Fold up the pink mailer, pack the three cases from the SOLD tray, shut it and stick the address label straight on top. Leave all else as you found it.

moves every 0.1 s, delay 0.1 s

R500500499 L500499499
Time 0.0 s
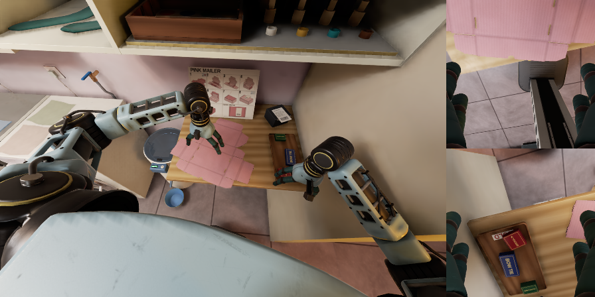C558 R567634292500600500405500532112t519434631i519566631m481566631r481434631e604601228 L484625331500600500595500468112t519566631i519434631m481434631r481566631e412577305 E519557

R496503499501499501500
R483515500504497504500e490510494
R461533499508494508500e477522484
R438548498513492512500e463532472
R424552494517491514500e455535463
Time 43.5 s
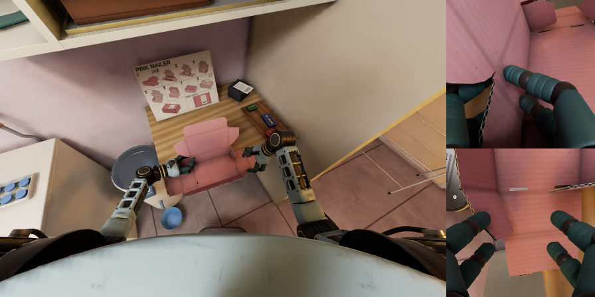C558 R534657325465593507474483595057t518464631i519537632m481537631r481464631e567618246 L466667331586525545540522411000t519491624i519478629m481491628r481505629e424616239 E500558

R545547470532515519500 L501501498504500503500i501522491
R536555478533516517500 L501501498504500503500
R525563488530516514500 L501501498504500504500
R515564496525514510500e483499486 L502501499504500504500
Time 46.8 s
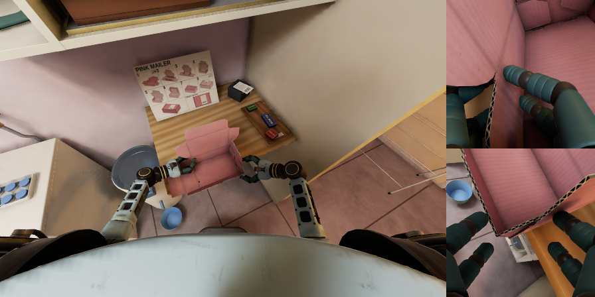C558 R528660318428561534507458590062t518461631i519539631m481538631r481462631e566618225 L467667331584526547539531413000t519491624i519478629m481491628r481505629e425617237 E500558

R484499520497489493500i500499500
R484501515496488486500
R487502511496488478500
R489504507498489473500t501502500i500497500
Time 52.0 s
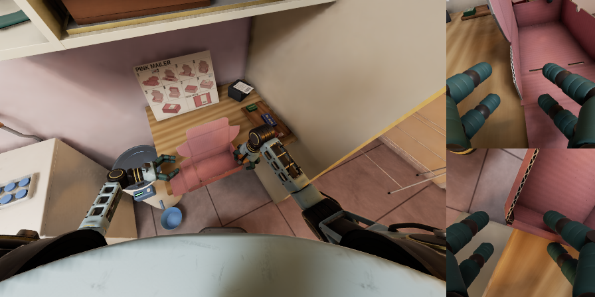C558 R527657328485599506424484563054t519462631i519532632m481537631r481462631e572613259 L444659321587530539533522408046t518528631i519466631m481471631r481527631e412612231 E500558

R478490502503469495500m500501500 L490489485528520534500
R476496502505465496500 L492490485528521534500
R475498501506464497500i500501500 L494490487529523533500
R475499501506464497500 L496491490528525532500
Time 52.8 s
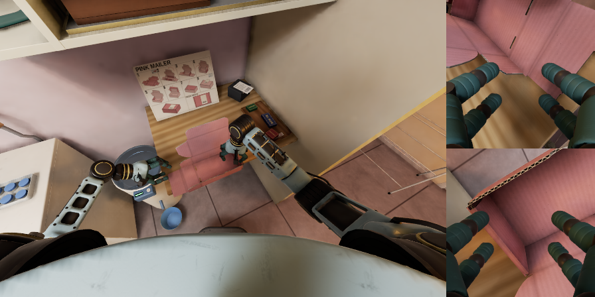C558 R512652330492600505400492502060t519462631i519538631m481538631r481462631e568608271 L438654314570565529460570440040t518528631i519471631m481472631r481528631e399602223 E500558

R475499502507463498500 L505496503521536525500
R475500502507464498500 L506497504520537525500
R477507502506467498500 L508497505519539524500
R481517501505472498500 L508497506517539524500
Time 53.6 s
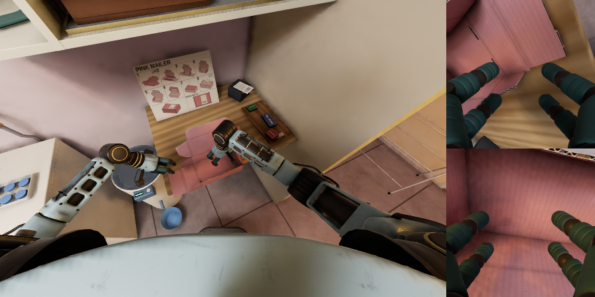C558 R499658332492599511419500441060t519462631i519538631m481538631r481462631e563604276 L441654316546587514413543523040t518528631i519471631m481472631r481528631e392596236 E500558

R501534498 L512499510513541523500
R502528498 L513499511512541523500
R502519499 L510499509510533518500
R502511499 L507499505506521512500
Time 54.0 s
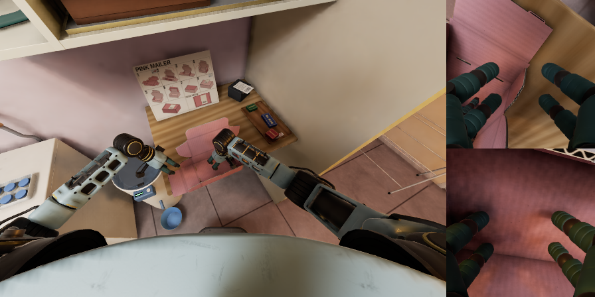C558 R499669332492599511420500440060t519462631i519538631m481538631r481462631e560605275 L444654319529595511425516564040t518528631i519471631m481472631r481528631e393596245 E500558

hold
hold
hold
Ri500501501
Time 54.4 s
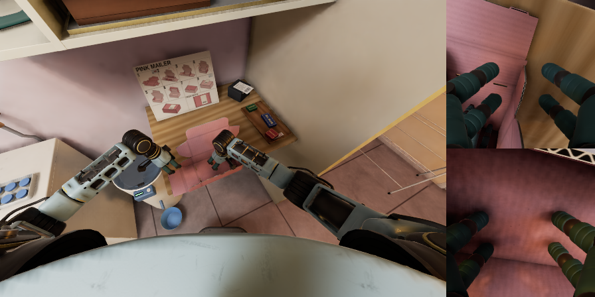C558 R499670333492599511420501440060t519462631i519538630m481538631r481462631e560605276 L445654321521597511437505577040t518528631i519471631m481472631r481528631e394596250 E500558

hold
L501500500
hold
L501500501
Rt499501501i500501502
L501500501
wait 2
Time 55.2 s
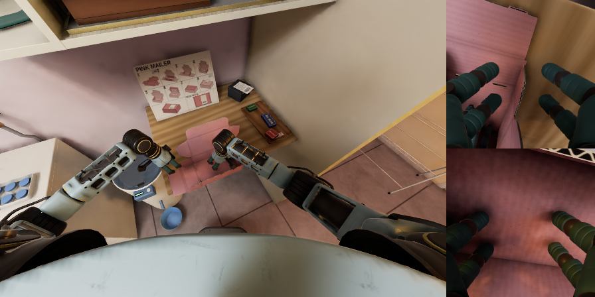C558 R499670333492599511420500440060t519462631i519538631m481538631r481462631e559605276 L445654321521597511436505577040t518528631i519471631m481472631r481528631e394596250 E500558

L505513506500501500500
L509527511500503500500
L513538516500505500500
L515540516500505500500
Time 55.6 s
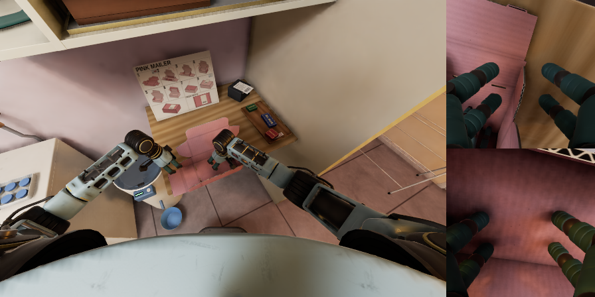C558 R499670333492599510420500440060t518462631i519538631m481538631r481462631e559605276 L446656322521597511437505577040t518528631i519471631m481472631r481528631e396598252 E500558

L517530501
L520518484502502501500e508510490
L525509469505500502500
L530504465509498504500
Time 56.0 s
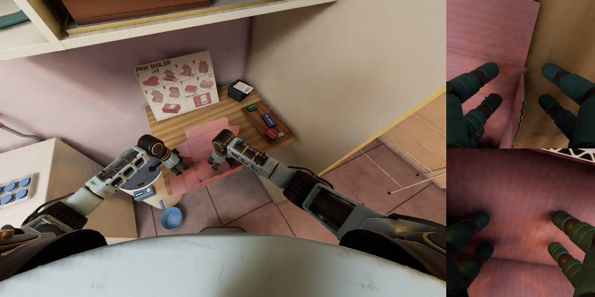C558 R499670332492599510420500440059t518462631i519538631m481538631r481462631e559605276 L451667324522597509441506580040t518528631i519471631m481472631r481528631e401602254 E500558

L536501469513497505500
L542498478515496507500
L545496491517495507500
L545495505518495508500
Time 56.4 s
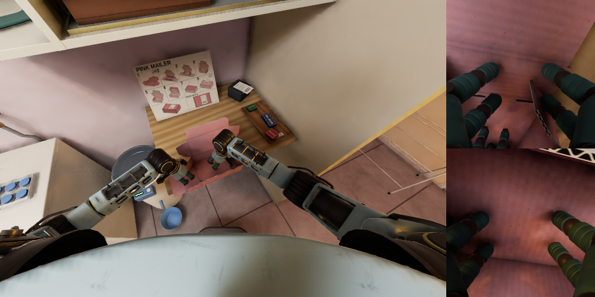C558 R499670333492599510420500440059t518462631i519538631m481538631r481462631e560605276 L459668316518597519439496579040t518528631i519471631m481472631r481530631e402605246 E500558

Ri500502500 L538495516517495507500r500497500
L530495524515496506500
L522496528512497505500r500497501
L516497528509498504500
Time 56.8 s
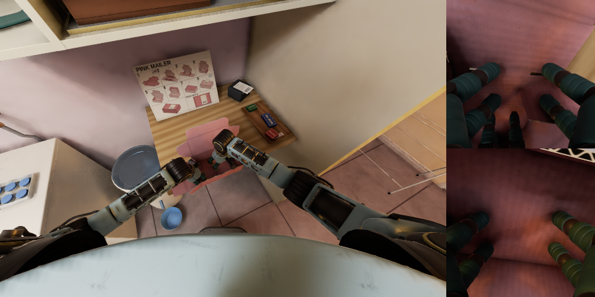C558 R499670333492599510420500440060t518462631i519538631m481538631r481462631e559605276 L471667317509593536436477574039t518528631i519473631m481472631r481529631e411610246 E500558

L510498523506499503500
L505496512
L502482494r500502500
Ri500501501 L499466477e489497487
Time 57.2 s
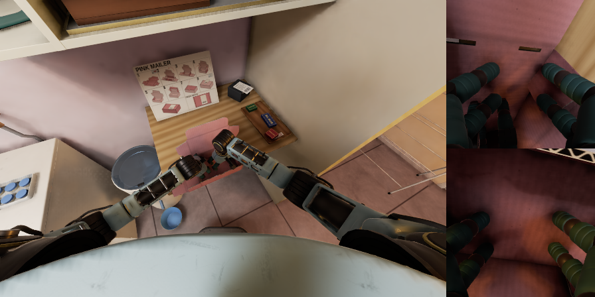C558 R499670333493599511420500440060t518463631i519538631m481538631r481462631e559605276 L475666325504589545436467569040t518528631i519472631m481472631r481525632e416612250 E500558

Rt500499500 L490459459497500498500r500503500e476492477
L479463445493501497500e463485469
L468477434488503495500e451475463
L462491429484505493500e444464461
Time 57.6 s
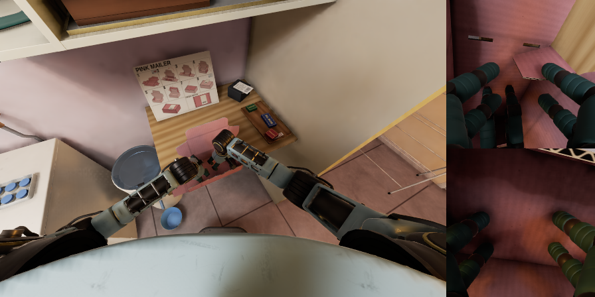C558 R499670333492599511420500440060t518462631i519538631m481538631r481462631e559605276 L473656316505590544435469570040t518528631i519472631m481472631r481528632e410610245 E500558

L463508432483505493500
L470521442483505493500
R501508499 L485536463
L497545486492502497500
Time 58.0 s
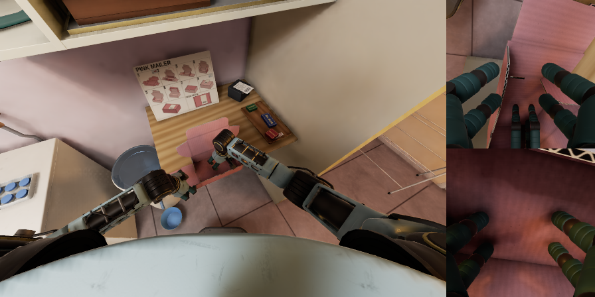C558 R499670333492599510420500440060t519462631i519538631m481538631r481462631e560605276 L463655295513595529437485576040t518528631i519472631m481472631r481528632e395599234 E500558

L500538510495501498500
L496524527495501498500
L492510537495501498500
L493504543495501498500
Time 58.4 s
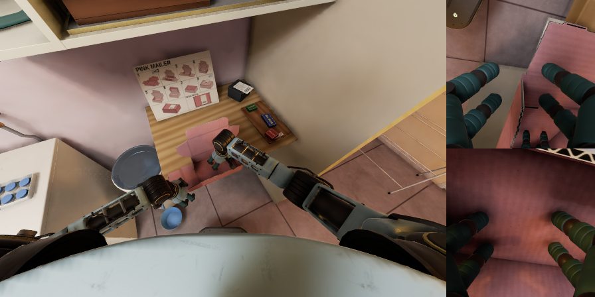C558 R499670333492599511420500440060t519461631i519537631m481538631r481462631e559605276 L461667294517596522438493578040t518528631i519472631m481472631r481528632e395600234 E500558

L499501544494502497500
Rt500501501 L507501543493502497500e522514533
L518500538493502497500e528516532
Ri500503502 L528500531494502498500m500502500
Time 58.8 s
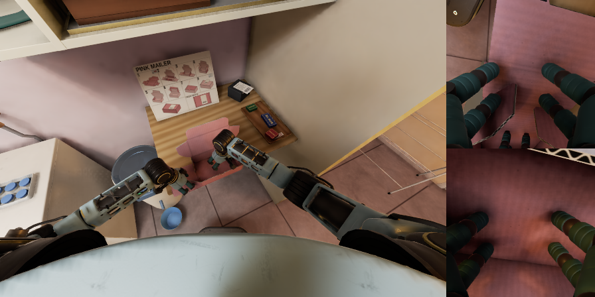C558 R499670333492599510420500440060t519461631i519537631m481538631r481462631e559605276 L460668305519597516439499580040t518528631i519472631m481471631r481528632e399602243 E500558

Rt500501501 L534500521
L537499512
L535499503m500502500
Ri500503501 L532499498
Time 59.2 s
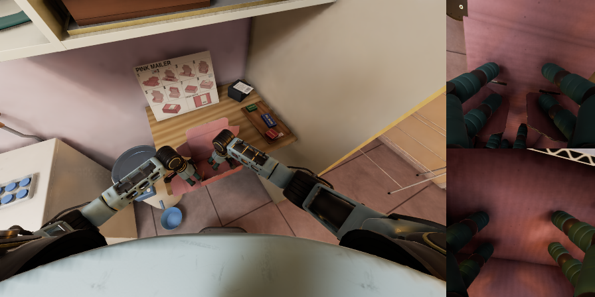C558 R499670333492599510420500440060t519462631i519538631m481538631r481462631e559605276 L467669314522597510441505581040t518528631i519472631m481472631r481528632e408607251 E500558

L523500496
L513498498m500499500r500500499
L503489504501499500500
L495476510m500497499
